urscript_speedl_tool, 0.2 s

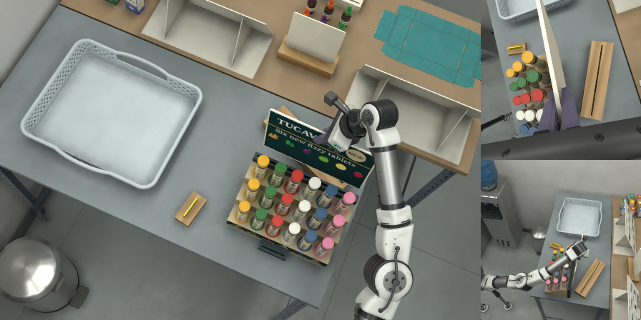R 294 1271 570, -40 91 15, 45 5 89, 4. Base. Camera 2494, 7 93 37, 100 -7 0

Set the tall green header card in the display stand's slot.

speedl(in_tool([-0.018, -0.108, 0.002, 0.09, 0.00, -0.13]), a=5)
rq_move(255)
set_base([0.000, 0.000, 0.00])
